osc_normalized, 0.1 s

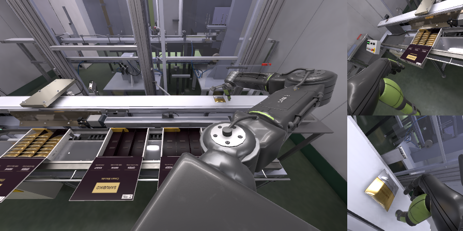R 125 -815 153, -34 -25 -91, 58 -82 0, 26, tips 15 18 124, 15 75 126, 6 43 74, -10 40 66, -22 39 60. L 448 253 360, 0 0 -100, -100 0 0, 96, tips 15 12 123, 21 -106 124, 4 -106 125, -13 -107 122, -28 -104 102. Base. Head -56 45. Camera 65 -69 622, 40 -58 -71, -83 -56 0

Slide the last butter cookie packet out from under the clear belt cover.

[0.006, 0.005, -0.020, 0.000, 0.000, 0.000, 0.46, 0.000, 0.000, 0.000, 0.000, 0.000, 0.000, 0.000, 0.000, 0.000, 0.000, 0.000, 0.000, 0.000, 0.000, 0.000, 0.000, 0.000, 0.000, 0.000, 0.000, 0.000, -1.00, 0.000, 0.000, 0.000, 0.000, 0.000, 0.000, 0.000, 0.000, 0.000, 0.000, 0.000, 0.000, 0.000, 0.000, 0.000, 0.000, 0.000, 0.000, 0.000, 0.000]
